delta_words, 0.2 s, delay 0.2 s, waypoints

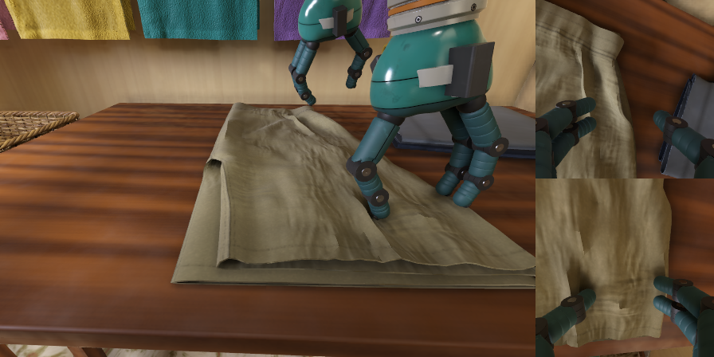R 149 138 205, 19 98 -7, 97 -18 15, 60, tips 0 -39 145, 12 38 147, -12 38 147. L 109 78 459, 20 91 37, 96 -26 13, 60, tips 0 39 146, 12 -38 146, -12 -38 147. Base. Head 8 30. Camera 946, 0 50 87, 100 0 0

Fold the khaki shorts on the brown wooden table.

R left 7 up 17 near 2 cw 1 open 1t500499501i500500500m500500500 L left 25 up 17 away 2 tipaway 0 close 1t500500500i500500500m500500500 B500500500 E499500
